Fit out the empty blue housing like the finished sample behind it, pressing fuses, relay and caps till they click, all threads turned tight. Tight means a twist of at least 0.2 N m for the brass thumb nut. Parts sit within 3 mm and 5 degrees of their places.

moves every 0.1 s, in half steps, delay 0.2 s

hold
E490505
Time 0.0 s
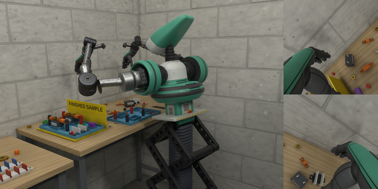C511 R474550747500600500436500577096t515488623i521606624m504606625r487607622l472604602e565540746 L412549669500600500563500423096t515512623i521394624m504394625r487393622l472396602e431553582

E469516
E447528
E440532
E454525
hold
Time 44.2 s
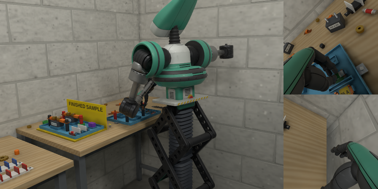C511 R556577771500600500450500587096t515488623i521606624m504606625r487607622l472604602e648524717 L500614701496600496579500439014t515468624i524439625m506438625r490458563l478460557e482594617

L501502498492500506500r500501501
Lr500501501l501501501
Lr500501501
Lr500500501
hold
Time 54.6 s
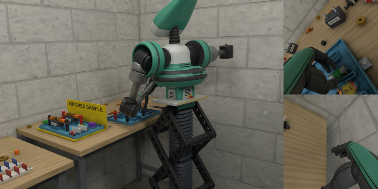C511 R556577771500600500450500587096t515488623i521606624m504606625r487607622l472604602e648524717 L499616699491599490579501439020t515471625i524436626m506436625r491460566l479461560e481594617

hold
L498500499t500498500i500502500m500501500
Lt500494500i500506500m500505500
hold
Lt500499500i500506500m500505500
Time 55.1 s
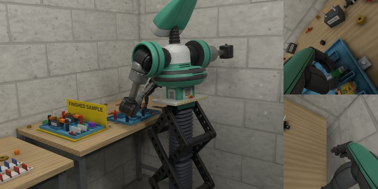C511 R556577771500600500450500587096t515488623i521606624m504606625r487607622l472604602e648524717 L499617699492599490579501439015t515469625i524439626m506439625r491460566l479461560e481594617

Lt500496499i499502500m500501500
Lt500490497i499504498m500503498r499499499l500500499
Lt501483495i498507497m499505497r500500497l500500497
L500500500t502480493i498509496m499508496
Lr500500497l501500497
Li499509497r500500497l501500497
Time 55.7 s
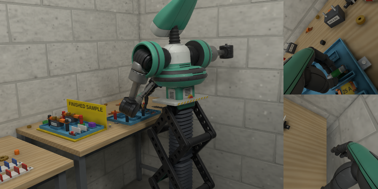C511 R556577771500600500450500587096t515488623i521606624m504606625r487607622l472604602e648524717 L499617699492599490579500439013t515468625i523441625m506439625r491460563l479461557e481594617

Lr500500497
Lt501488496i499506498m500504498r500500497l500500498
Lt501490497i499506498m500504498l500500498
Lt501488496i499507498m500505498r499499498l500499498
Lt502487496m500506498
Lt502486495i498508497l500499499
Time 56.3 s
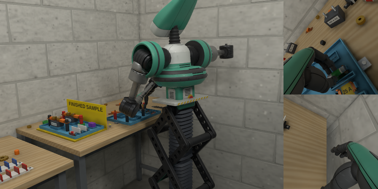C511 R556577771500600500450500587096t515488623i521606624m504606625r487607622l472604602e648524717 L499617699491599490579501439008t515464624i524441625m506441624r490460558l479460553e481594617

Lt502485495m500507497r500499499l500499499
Lt502484494i498509497
Lt502483494r500499499l500499499
L502500501t502482493i499510496m499508496r500498499
L503498503t502481493
Lt503479492i498511496m499509496
L503498503
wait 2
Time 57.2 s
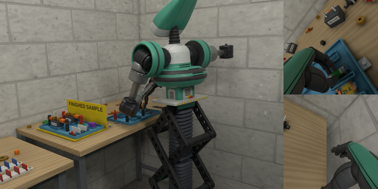C511 R556577771500600500450500587096t515488623i521606624m504606625r487607622l472604602e648524717 L499616699491599490579501439007t514464624i523442625m506442624r490457556l478458551e481594618

Lt504476490i498514495m499511495
Lt504475489i498514494m499512494
L503498505t504473488i498515494m500513494
Lt504472488m500513494r500500501
L506496505500500500500t505471487i497515494
L506496505t505470486i497516493m499514493
L508498506
L505504504498500499500t504479490i498511496m499511495
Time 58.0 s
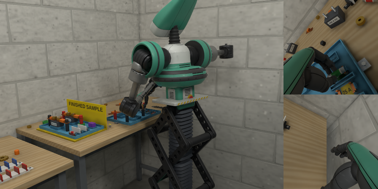C511 R556577771500600500450500587096t515488623i521606624m504606625r487607622l472604602e648524717 L499615700491599490579501439000t514456621i523447624m507445624r490457557l478458552e482593619

Lt503488495i498506498m498505498l501501501
L500508500t502495498i499504499m499503499r500501501
Lt502500500i500501499m500500501r500501502l501501502
Lt502504502i501499500m500498501r500501503l500501503
Lr500501503
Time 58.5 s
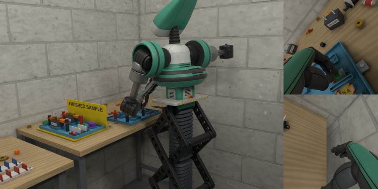C511 R556577771500600500450500587096t515488623i521606624m504606625r487607622l472604602e648524717 L500615701492599490579500439000t514454621i523447624m506446623r490458558l479459553e482593620

Lt501502501l500501502
Lr500500502
Lt500504501i500498501m500497502r500500502l501500502
L498504499t500510502i500493501m501493502l500500502
Lt500513502i501491501m501491502r500501503l500501503
Lt500512502i500491501r500501503l500500502
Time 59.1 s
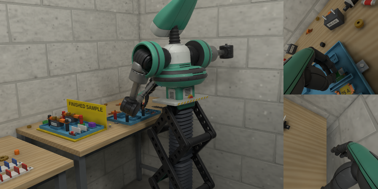C511 R556577771500600500450500587096t515488623i521606624m504606625r487607622l472604602e648524717 L500615701492599490579500439000t515458622i523445624m506443624r490459563l479460556e482593620

Li500495501l500500502
Lt500502500
L498498496
L495498493
L492500491
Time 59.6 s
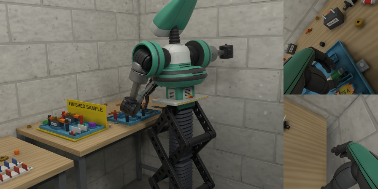C511 R556577771500600500450500587096t515488623i521606624m504606625r487607622l472604602e648524717 L500616701492599489579500439020t515471624i524435626m507436625r490460566l478461559e482593619

L494500492501500498500
L497500495
hold
hold
hold
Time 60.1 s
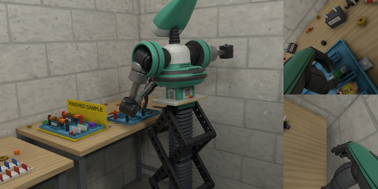C511 R556577771500600500450500587096t515488623i521606624m504606625r487607622l472604602e648524717 L498616699492599490579500439020t515471624i524435626m507436625r490460566l478461560e481594617

L500502500
L500506500
L500510500
L500510500
L500508500
L500500500
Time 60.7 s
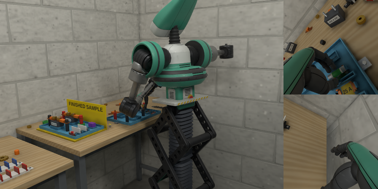C511 R556577771500600500450500587096t515488623i521606624m504606625r487607622l472604602e648524717 L498617699492599490579500439020t515471624i524435626m507436625r490460566l478461560e481594617

hold
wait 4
Li500502499
Lt501496500i500507499m500505500
hold
Lt500496500i500504500m500505500
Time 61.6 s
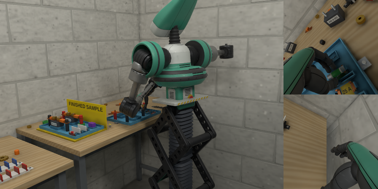C511 R556577771500600500450500587096t515488623i521606624m504606625r487607622l472604602e648524717 L498617699492599490579500439019t515471624i524436625m507436625r490460566l478461560e481594617

Lt500499500i499500500m499500500
Lt501489497i499504499m499504498r500500499l501500499
Lt502480493i498508497m499508496r500500497l501500497
Lt503475491i498511496m500511495
L498500499r500500497l501500497
Lr500500497l501500498
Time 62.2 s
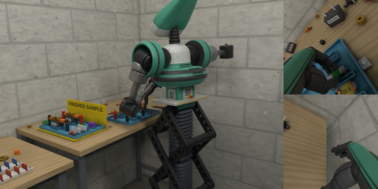C511 R556577771500600500450500587096t515488623i521606624m504606625r487607622l472604602e648524717 L499617699492599490579500439014t514469624i523441625m506440625r491460564l479461558e481594617

Ll500500498
Lr500500497l500500498
L498502499502500501500
Lr499500497l500499498
hold
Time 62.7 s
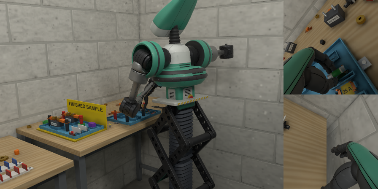C511 R556577771500600500450500587096t515488623i521606624m504606625r487607622l472604602e648524717 L499617699493599490579500439013t515468624i523441625m507439625r491460559l479461554e481594617

L499502502
L500502503r500499499l500499499
L502502504
L503504505
L503504505r500498499l500499499
L505504507
